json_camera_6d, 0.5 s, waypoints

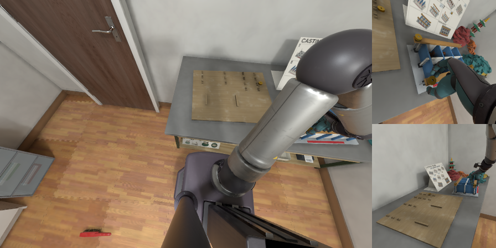R 608 25 602, -2 46 89, 71 -62 34, 35, tips 15 22 125, 24 71 125, 6 72 125, -10 40 66, -21 39 59. Base. Camera 671, 0 -45 -90
{"arm": {"position": [0.608, 0.025, 0.602], "rotation": [-0.703, -0.637, 0.317, 0.711, -0.617, 0.336], "gripper": 0.035, "thumb": [0.015, 0.022, 0.125], "index": [0.024, 0.071, 0.125], "middle": [0.006, 0.072, 0.125], "ring": [-0.010, 0.040, 0.066], "little": [-0.021, 0.039, 0.059]}, "base": [0.000, 0.000, 0.000]}

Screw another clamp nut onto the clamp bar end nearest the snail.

{"arm": {"position": [0.610, 0.025, 0.601], "rotation": [-0.846, 0.479, -0.234, -0.533, -0.756, 0.381], "gripper": 0.035, "thumb": [0.015, 0.022, 0.125], "index": [0.024, 0.071, 0.125], "middle": [0.006, 0.071, 0.125], "ring": [-0.010, 0.040, 0.066], "little": [-0.021, 0.039, 0.060]}, "base": [0.000, 0.000, 0.000]}
